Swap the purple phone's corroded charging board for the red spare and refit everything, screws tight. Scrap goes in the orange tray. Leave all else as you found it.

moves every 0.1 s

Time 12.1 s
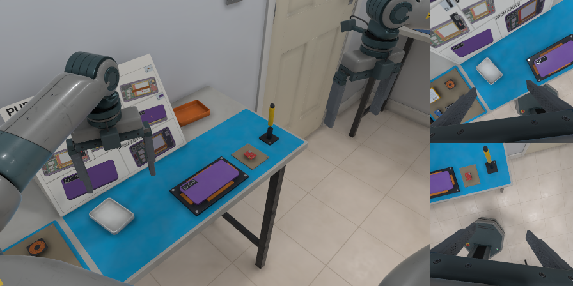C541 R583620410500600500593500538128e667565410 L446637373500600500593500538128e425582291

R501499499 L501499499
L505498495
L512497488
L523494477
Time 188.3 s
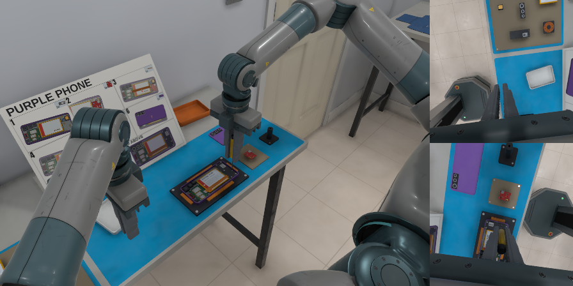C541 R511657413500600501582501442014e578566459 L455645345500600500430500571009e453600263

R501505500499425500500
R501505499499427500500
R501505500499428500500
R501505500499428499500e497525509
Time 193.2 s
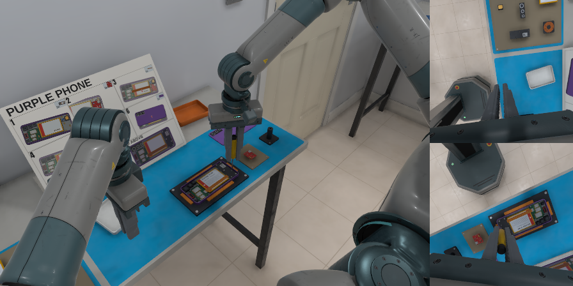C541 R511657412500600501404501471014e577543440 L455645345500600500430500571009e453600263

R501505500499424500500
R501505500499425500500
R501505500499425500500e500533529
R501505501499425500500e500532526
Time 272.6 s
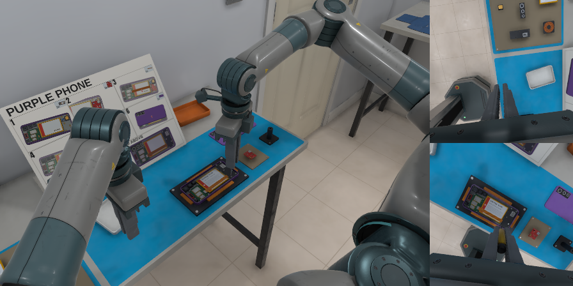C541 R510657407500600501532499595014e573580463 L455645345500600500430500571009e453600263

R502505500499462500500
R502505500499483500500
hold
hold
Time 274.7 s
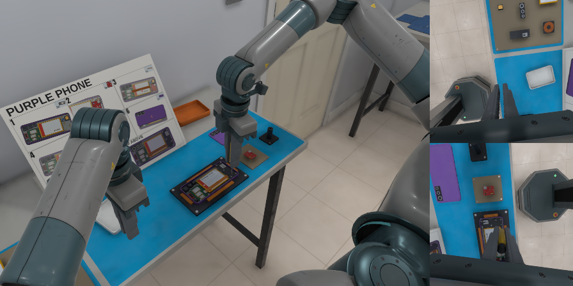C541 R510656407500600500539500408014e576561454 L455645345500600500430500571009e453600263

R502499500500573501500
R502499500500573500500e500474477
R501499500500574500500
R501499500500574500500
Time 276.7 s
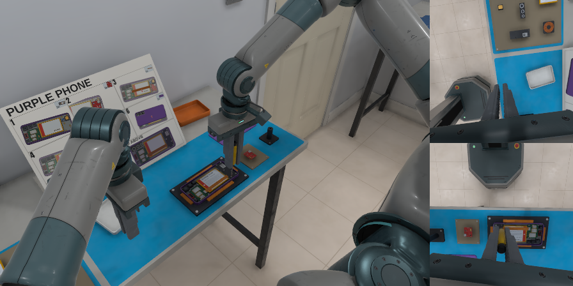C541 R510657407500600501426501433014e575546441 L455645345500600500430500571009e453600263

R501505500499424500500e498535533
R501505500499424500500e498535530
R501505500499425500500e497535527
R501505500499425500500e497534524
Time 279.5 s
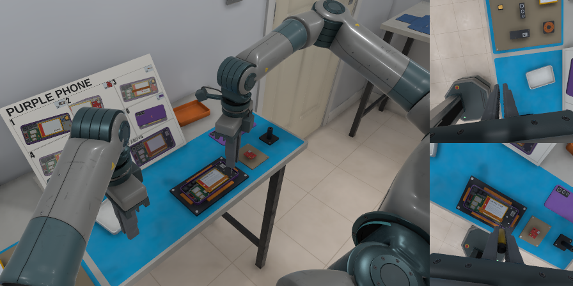C541 R510656406500600500552500585014e573581463 L455645345500600500430500571009e453600263

R501499501499570500500e503481494
R501499501499570500500
R501499501500571501500
R502499500500572500500
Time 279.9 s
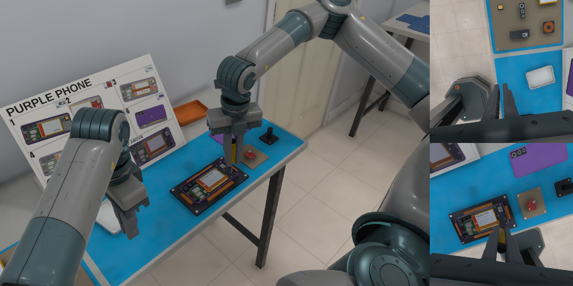C541 R510656407500600500599500516014e575574461 L455645345500600500430500571009e453600263

R502499499500573500500e501480490
R502499499500573500500
R501499500500573501500
R501499500500574501500e501476486
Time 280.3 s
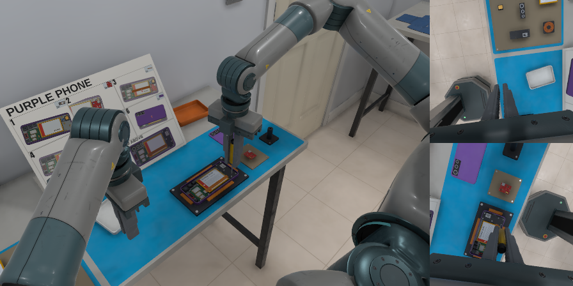C541 R510656406500600500575500434014e575566457 L455645345500600500430500571009e453600263

R501499500500574500500
R501499500500574500500
R501499500500573500500e500475480
R502499500500573500500
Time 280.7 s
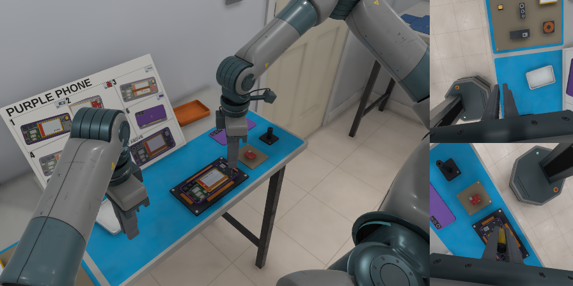C541 R510656407500600500495500400014e576557451 L455645345500600500430500571009e453600263

R502499500500573500500
R502499500500574500500
R501499500500574500500e499472470
R501499500500574500500
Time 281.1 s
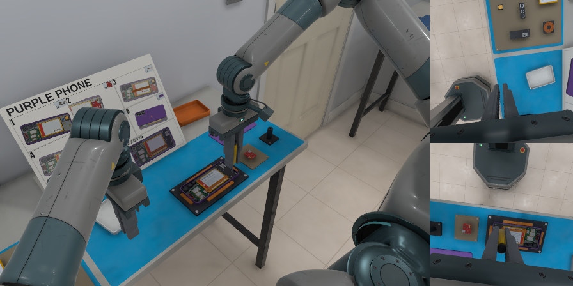C541 R510656406500600499419500441014e576547443 L455645345500600500430500571009e453600263

R501498500501573500500
R502498500501573500500
R502499501500573500500
R501499501500573500500
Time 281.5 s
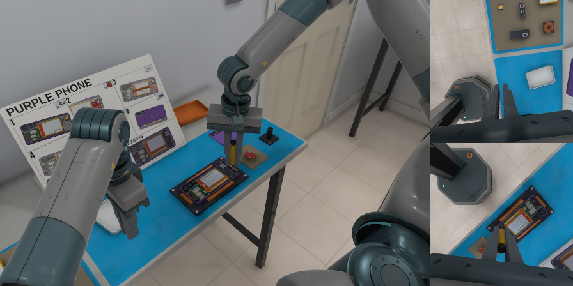C541 R510656406500600500403500526014e576538429 L455645345500600500430500571009e453600263

R501502501500556500500
R501505500
R502506500500493500500
R501505500500460500500
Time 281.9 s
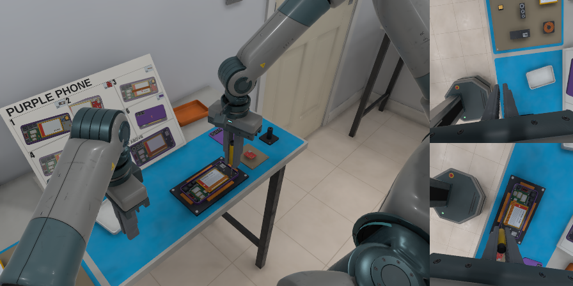C541 R510656407500600500414500552014e574534422 L455645344500600500430500571009e453600263

R501505500500438500500
R501505500499428500500
R502505500499425500500
R502505500499425500500
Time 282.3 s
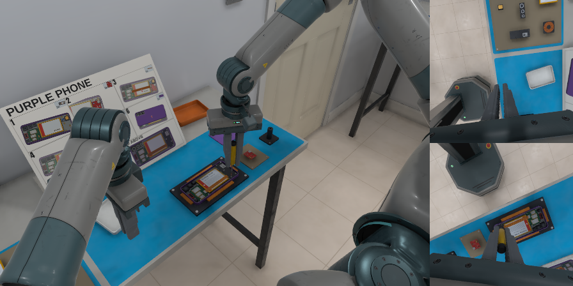C541 R510656407500600501404500471014e575541434 L455645345500600500430500571009e453600263

R502505500499425500500
R502505500499425500500
R502505500499424499500
R502505500499424499500e497534529
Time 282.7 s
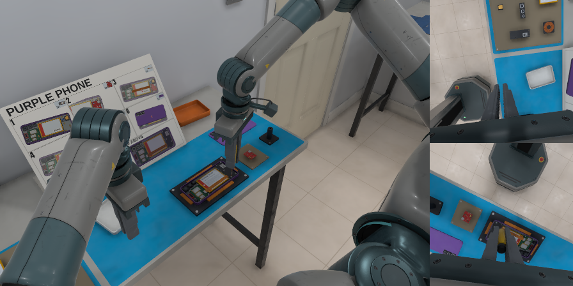C541 R510656407500600501463501407014e576551446 L455645345500600500430500571009e453600263

R502505500499425499500e497533526
R502505500499425499500e497533523
R502505500499425500500e497533522
R502505500499424499500e497533520
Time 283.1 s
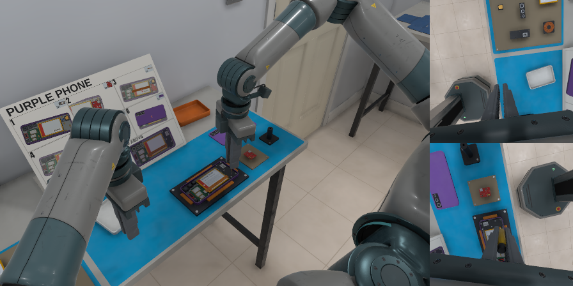C541 R510656406500600501549501413014e575560453 L455645345500600500430500571009e453600263

R502505500499425499500e497531518
R501505500499425499500e496531516
R501505500499425499500e496530514
R501505501499424499500e496529513
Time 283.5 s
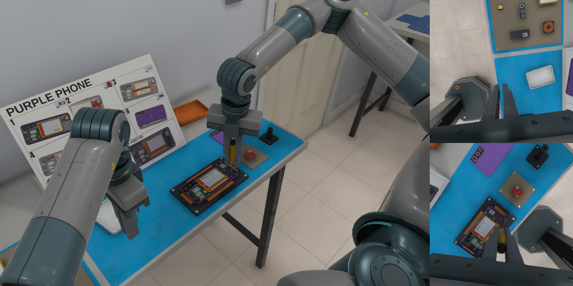C541 R510656406500600501599500484014e574569458 L455645345500600500430500571009e453600263

R501505501499425500500e497528512
R501505500499427500500e497527511
R501505500499428500500e497526509
R501505500500428500500e497524508
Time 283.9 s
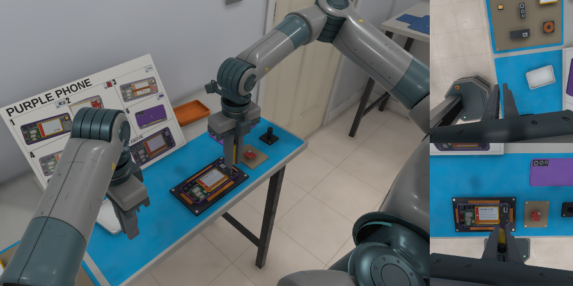C541 R510656407500600500576500565014e574576461 L455645345500600500430500571009e453600263

R501505500499428500500e497523507
R501505500500428500500
R501505500499439500500
R501505500499462500500
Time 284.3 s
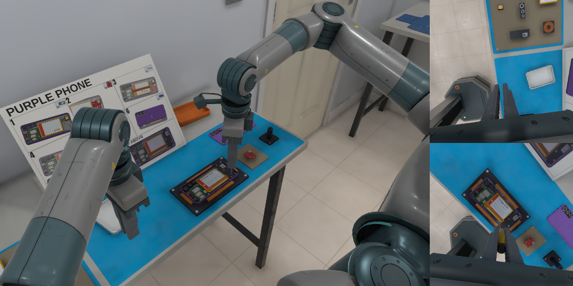C541 R510656407500600501507499600014e573582463 L455645345500600500430500571009e453600263

R501505500499483500500
hold
hold
hold
R501500500
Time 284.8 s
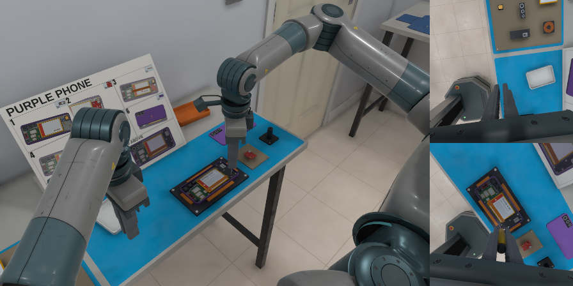C541 R510656407500600501499499600014e573583463 L455645345500600500430500571009e453600263

R501497500499505500500
R501496500499525500500
R502496501500547501500e503488498
R502497501500562501500e503483496
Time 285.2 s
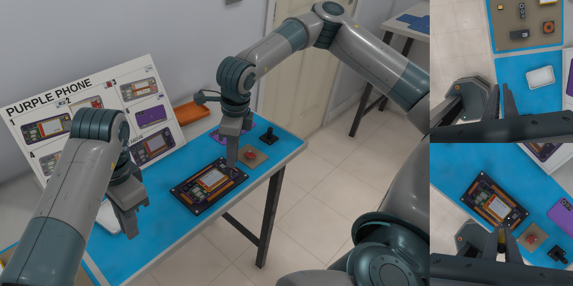C541 R510656407500600500534500594014e573582463 L455645345500600500430500571009e453600263

R502498501500568500500
R501499500500571500500
R501500500500572500500e501482493
R501499500500573500500
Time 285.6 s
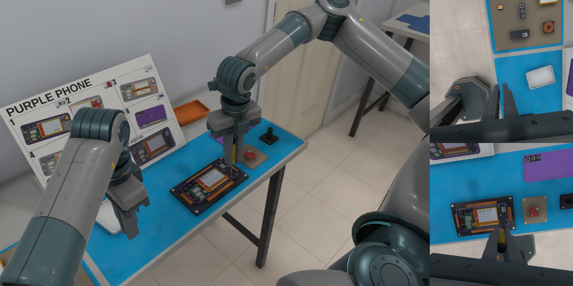C541 R510656407500600500593500536014e574575461 L455645345500600500430500571009e453600263

R502499500500573501500
R502499500500574501500e502479490
R502499500500574501500
R501499500500574500500
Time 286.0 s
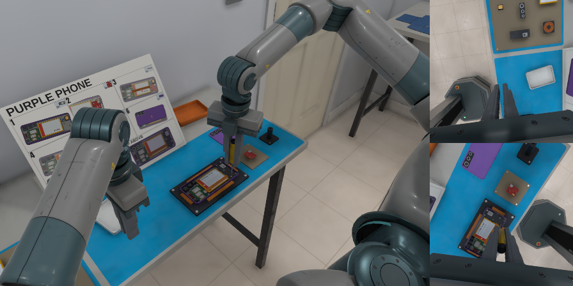C541 R510656407500600500587500450014e575567458 L455645345500600500430500571009e453600263

R501499500499573500500e501477485
R501499500500573500500
R501499500500573501500
R502499500500574501500
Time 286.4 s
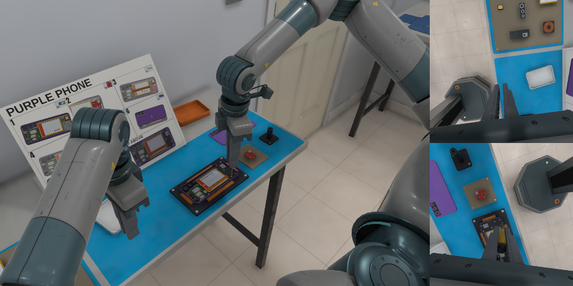C541 R510656406500600500516500401014e576558452 L455645345500600500430500571009e453600263

R502499500500574501500e500474478
R502499500500574500500
R501499500500573500500
R501499500500573500500e498474469
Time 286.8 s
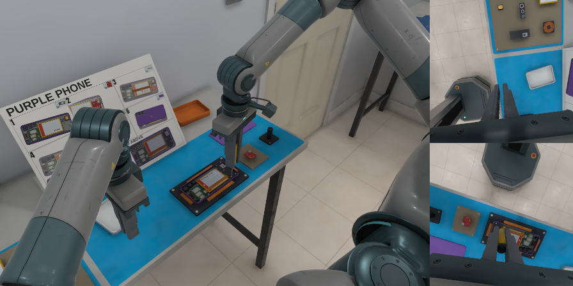C541 R510656406500600500433500426014e576549444 L455645345500600500430500571009e453600263

R501499500500573500500
R501498500500574500500
R501499500500574500500
R501499500500574500500
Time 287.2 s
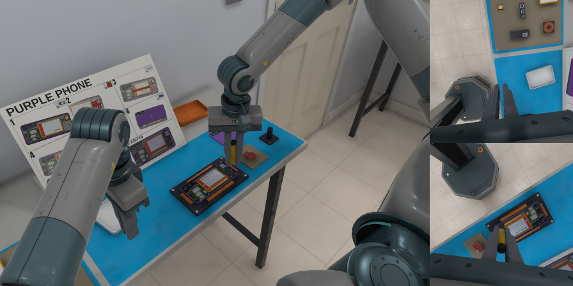C541 R510656406500600500400500506014e576539432 L455645345500600500430500571009e453600263

R501499500500572500500
R501502501500553500500
R502505501
R502506500500490500500
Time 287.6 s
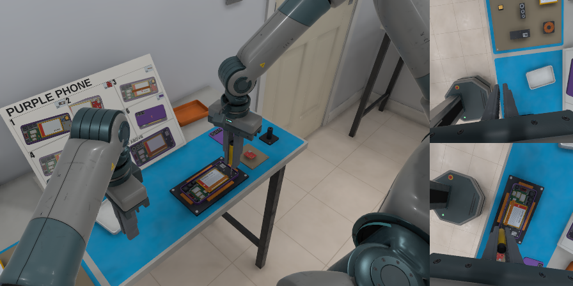C541 R510656406500600500419500559014e575534421 L455645344500600500430500571009e453600263

R502505500500457500500
R502505500500436500500
R502505501500427500500
R502505501499425500500
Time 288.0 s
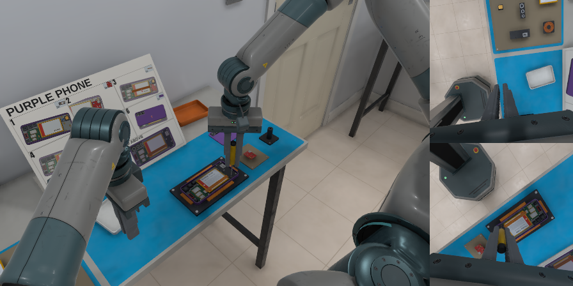C541 R510656406500600501400500491014e575539430 L455645345500600500430500571009e453600263

R502505501499425500500
R502505500500425500500
R502505500500425500500e497533533
R501505500500425500500e496533530
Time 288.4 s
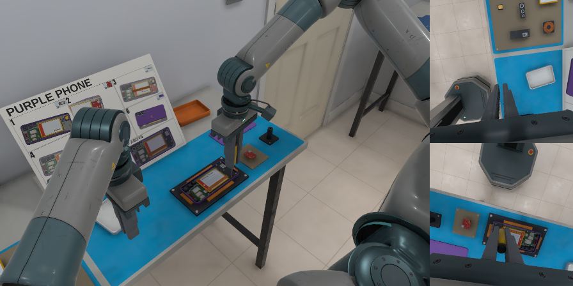C541 R510656406499600501445501417014e576548443 L455645345500600500430500571009e453600263

R501505501499425499500e496534528
R501505501499425499500e496534527
R501505501499424500500e497534525
R502505500499424500500e497533522
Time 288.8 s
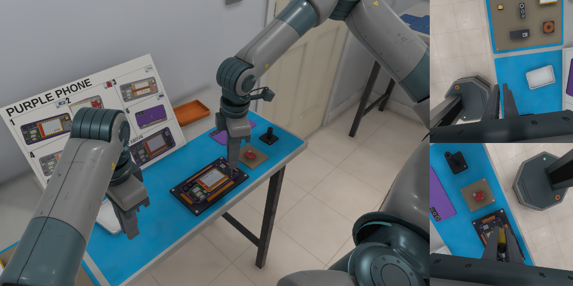C541 R510656407500600501531500405014e575558452 L455645345500600500430500571009e453600263

R501505500499425500500e497531519
R501505500499425500500
R501505501499425500500
R501505501499425500500
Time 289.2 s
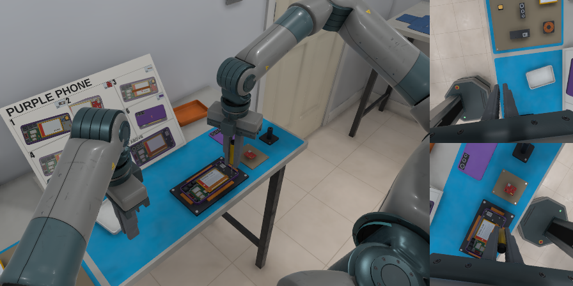C541 R510656406500600500593500464014e575567457 L455645345500600500430500571009e453600263

R501505501499425500500e497528513
R501505500500426500500e497524510
R501505500500427500500e496525509
R501505500500428500500e496525508
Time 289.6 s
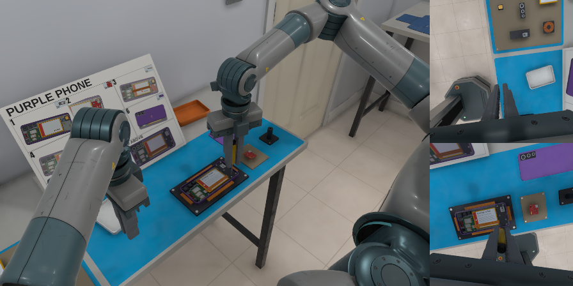C541 R510656407500600501587500549014e574574461 L455645345500600500430500571009e453600263

R501505500499428500500e496526508
R501505500499428500500e497523507
R501505500499428500500e497523507
R501505500499441500500e497519505
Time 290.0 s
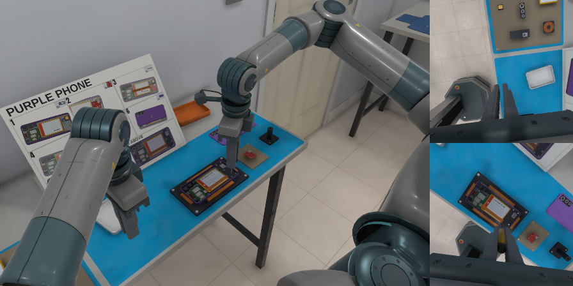C541 R510656407500600500520500598014e573581463 L455645345500600500430500571009e453600263

R501505500499464500500
hold
R501505500500495500500
hold
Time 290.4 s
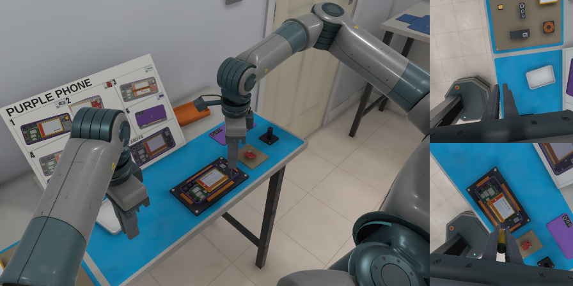C541 R510656407500600501499499600014e573583463 L455645345500600500430500571009e453600263

hold
R502500500
R502494501 L502499502500499500500
R504486503 L507501508500495500500
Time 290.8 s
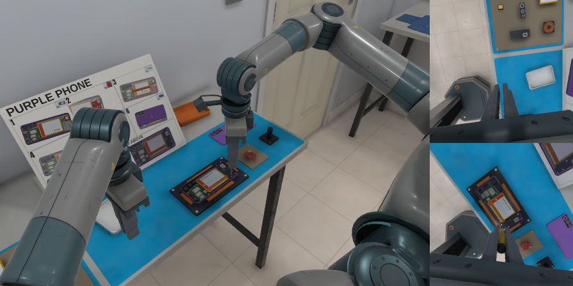C541 R510656407500600500499500600014e573582463 L455646345500600500429500571009e453600263

R508475506 L515503516500489500500
R516463512 L525507528500480500500
R524455519500501500500 L534511539500473500500
R536462529500504500500 L539514547500468500500
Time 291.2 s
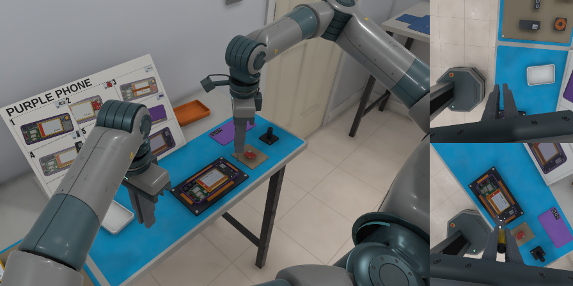C541 R516643411500600500499500600014e579577466 L463649355500600500414500551009e450599272

R546476537500508500500e551489527 L542515551500465500500e489493557
R553490542500510500500e559496531 L543515552500464500500e491492560
R556496544500511499500e563501531 L544514552501464500500e495492563
R557499545500511499500e564505529 L544514551501464500500
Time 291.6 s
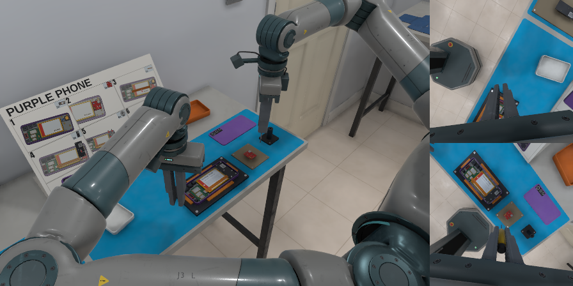C541 R534639426499600500511500599014e599574476 L478654373500600499401500511009e447596293

R556500545500511499500e566508526 L543515551501463500500
R556500545500511499500e568510522 L543516551500463500500
R556500544500511499500e569512518 L543516552501464500500
R556499544500511499500e570513514 L543515552501464500500
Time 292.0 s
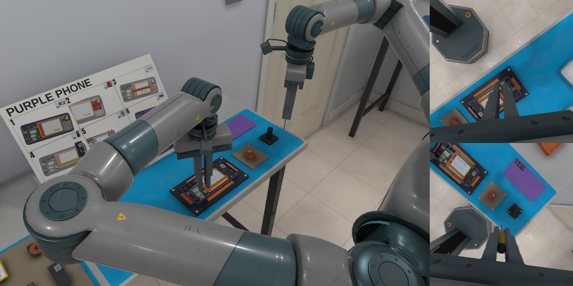C541 R553639441499600500525500597014e623577484 L493660391500600499406500467009e449594316

R556499544500511499500e570514510 L542515550501464500500
R555499543500510499500e569516506 L540515548501467500500
R552500540500510499500e564516502 L536515544501473500500
R542500533501508499500 L530514535501483500500
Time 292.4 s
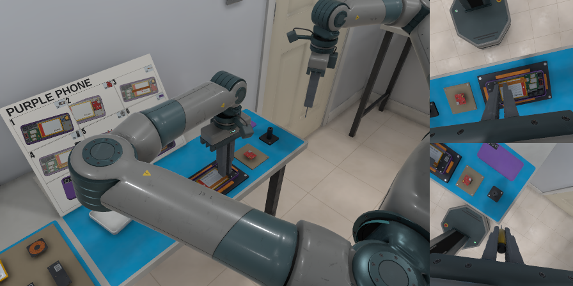C541 R572640456499600499536501593014e649582486 L507665408500600499424500435009e455594338

R531499524501506499500 L522511525
R517499513 L512508513501497500500
R507498505
R502498500501501500500
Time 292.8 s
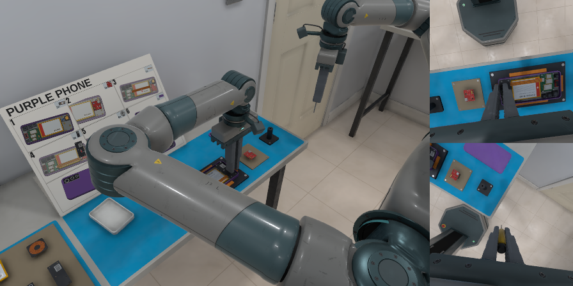C541 R578640461500600500540500592014e658585485 L511668413500600500428500431009e458596347

L500499499
hold
hold
L499501498
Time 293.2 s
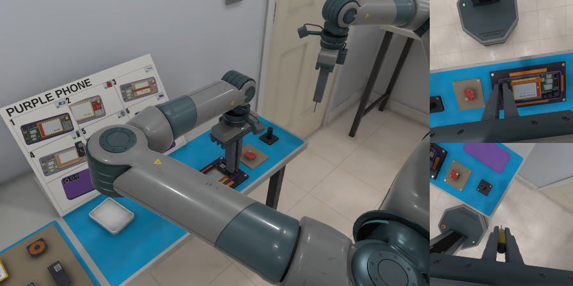C541 R579639461500600500541500591014e659585485 L511668413500600500428500431009e458596347

L499502498
L499503497
L500503498
hold
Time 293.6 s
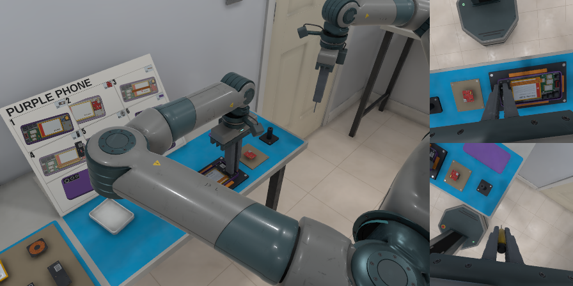C541 R578639461500600500541500591014e659585485 L511669413500600500428500431009e458597347

L500501499
hold
L500500499500500500497
hold
hold
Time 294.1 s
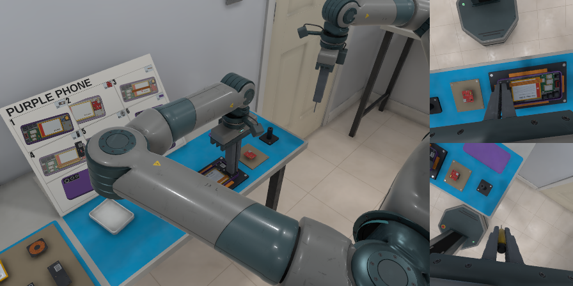C541 R578639461500600500541500591014e659585485 L511669413500600500428500431003e458597347

hold
hold
hold
hold
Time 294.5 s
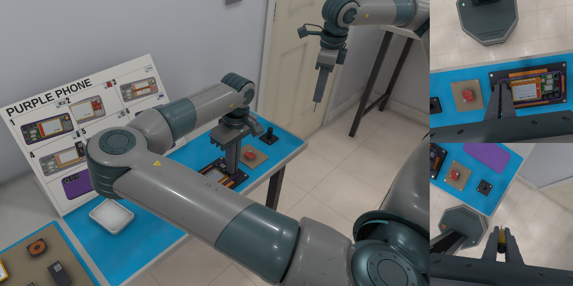C541 R578639461500600500541500591014e659585485 L511669413500600500428500431003e458597347

hold
hold
hold
hold
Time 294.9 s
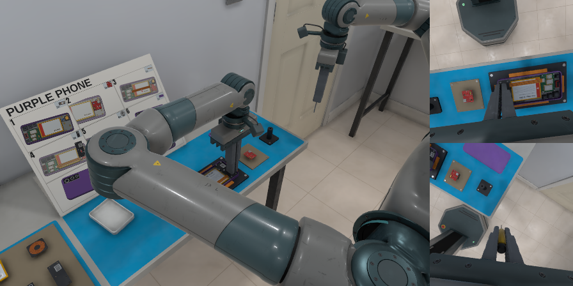C541 R578639461500600500541500591014e659585485 L511669413500600500428500431003e458597347

hold
hold
hold
hold
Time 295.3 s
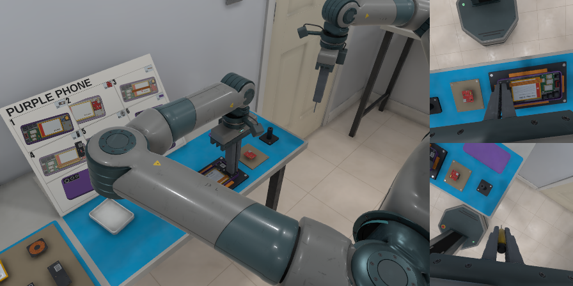C541 R578639461500600500541500591014e659585485 L511669413500600500428500431003e458597347

hold
hold
L500498499
L500496499
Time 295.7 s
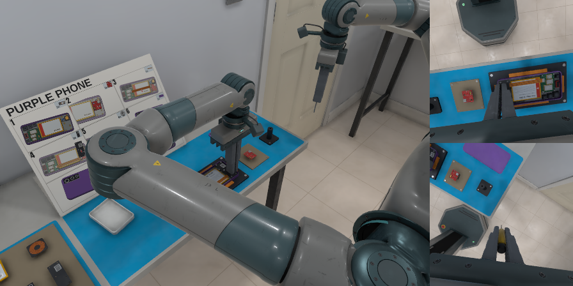C541 R578639461500600500541500591014e659585485 L511669413500600500428500431003e458597347

L500495499
L500494499
hold
hold
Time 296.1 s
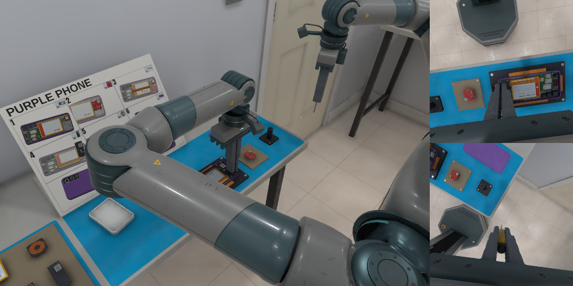C541 R578639461500600500541500591014e659585485 L511668413500600500428500431003e458596347

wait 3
L500499498
L499499498
hold
hold
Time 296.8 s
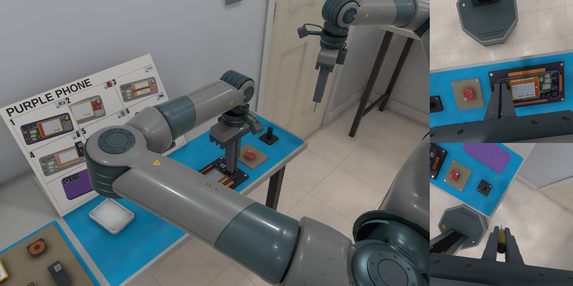C541 R578639461500600500541500591014e659585485 L511668413500600500428500431003e458596346

hold
L492496495
L483492491500501500500
L469490485500508500500
L458492481500517500500
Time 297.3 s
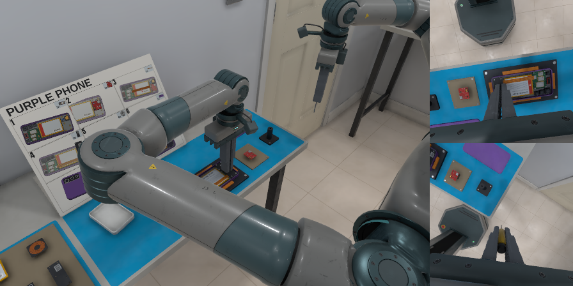C541 R578639461500600500541500591014e659585485 L506666411500600500426500433003e456595342

L447495477500525500500
L441498475500531500500
L438499473500534500500
L438499473500536500500
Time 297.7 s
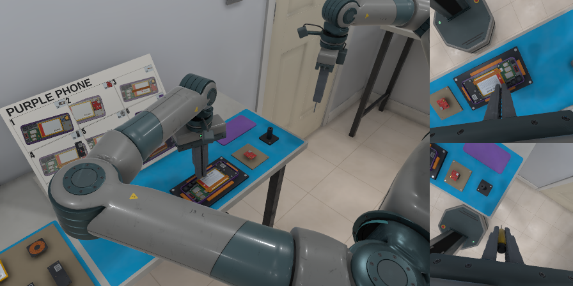C541 R578639461500600500541500591014e659585485 L486665403500600500408500462003e450598326

L438499472500536501500e491505456
L438499473500536501500
L438499473500536501500
R500499499 L437499473500535500500
